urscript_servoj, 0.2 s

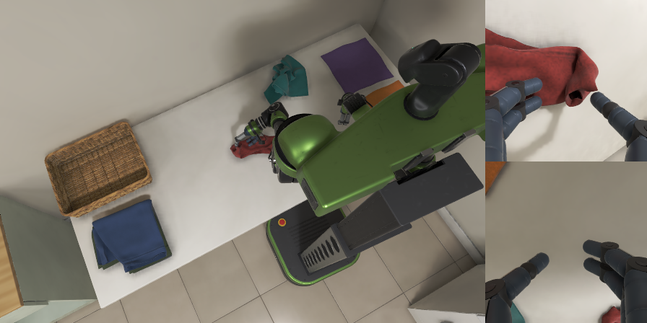R joints -2 -19 105 -26 -53 -137, 394 -247 101, 0 0 -100, -86 51 0, 39, tips 0 -28 145, 12 27 147, -12 27 147. L joints -23 16 48 -61 -100 -57, 477 227 60, 0 49 -87, 0 87 49, 55, tips 0 37 145, 12 -35 147, -12 -35 147. Torso joints 814. Base. Camera -159 455 1560, 34 -12 -93, -40 -92 -3
servoj([-0.0421, -0.3336, 1.8275, -0.4534, -0.9318, -2.3924]) # right
rq_move(177) # right
set_thumb([0.000, -0.028, 0.145]) # right
set_index([0.012, 0.027, 0.147]) # right
set_middle([-0.012, 0.027, 0.147]) # right
servoj([-0.3941, 0.2745, 0.8402, -1.0673, -1.7373, -1.0026]) # left
rq_move(144) # left
set_thumb([0.000, 0.037, 0.145]) # left
set_index([0.012, -0.035, 0.147]) # left
set_middle([-0.012, -0.035, 0.147]) # left
set_torso([0.814])
set_base([0.000, 0.000, 0.0000])

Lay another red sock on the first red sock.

servoj([-0.0427, -0.3345, 1.8286, -0.4540, -0.9319, -2.3915]) # right
rq_move(176) # right
set_thumb([0.000, -0.029, 0.145]) # right
set_middle([-0.012, 0.028, 0.147]) # right
servoj([-0.3665, 0.1961, 1.0680, -1.0074, -1.7490, -1.1286]) # left
rq_move(145) # left
set_thumb([0.000, 0.036, 0.145]) # left
set_middle([-0.012, -0.036, 0.146]) # left
set_base([0.000, 0.000, 0.0001])
